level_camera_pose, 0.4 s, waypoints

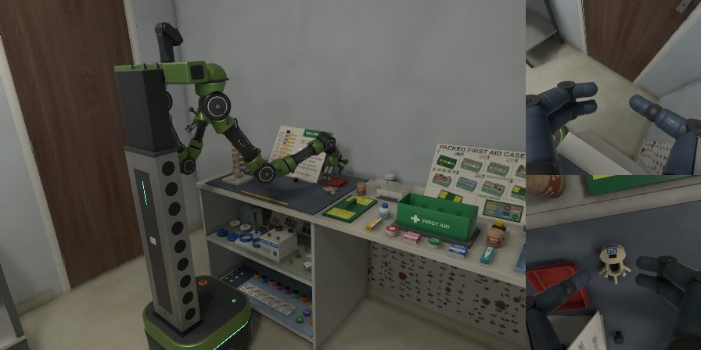R 329 630 1714, 0 100 0, -71 0 -70, 50, tips 0 -34 131, 12 33 132, -12 33 132. L -477 401 2141, -73 63 26, 25 -11 96, 35, tips 0 27 129, 12 -26 131, -12 -26 130. Base. Camera 1507, -2 32 95, 100 6 0
R582658679500600500429500430050t500500500i500500500m500500500 L381600785427563526525489596035t500500500i500500500m500500500 B500500500

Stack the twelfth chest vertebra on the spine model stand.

R583673679500600500428500430050t500500499i500500499 L381600785427563526525489596036
